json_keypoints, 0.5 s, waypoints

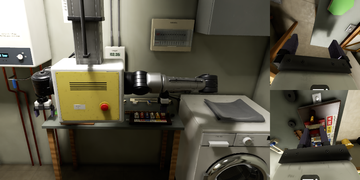R 328 -437 79, -1 0 -100, -100 5 1, 29. L 327 394 55, 0 0 -100, 0 -100 0, 94. Base. Camera -829 -147 698, 93 -7 -37, -6 -100 2
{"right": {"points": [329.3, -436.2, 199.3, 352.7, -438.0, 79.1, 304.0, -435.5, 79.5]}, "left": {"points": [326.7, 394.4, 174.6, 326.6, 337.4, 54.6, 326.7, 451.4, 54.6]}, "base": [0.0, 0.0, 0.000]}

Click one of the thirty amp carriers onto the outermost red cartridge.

{"right": {"points": [328.8, -436.4, 190.3, 347.8, -438.0, 70.1, 308.0, -436.0, 70.4]}}
